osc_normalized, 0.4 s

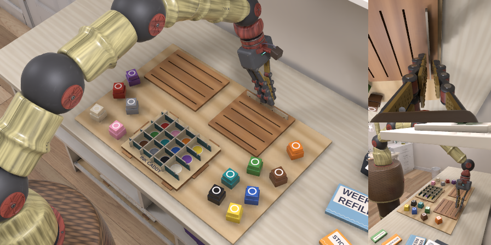R 649 -462 887, -18 -29 -94, 84 -54 0, 10. Base. Camera -449 -526 2109, 61 18 -77, 20 -98 -7

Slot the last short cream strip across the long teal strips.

[0.014, 0.014, -0.104, -0.001, -0.001, 0.014, 0.85, 0.000, 0.000, 0.000]
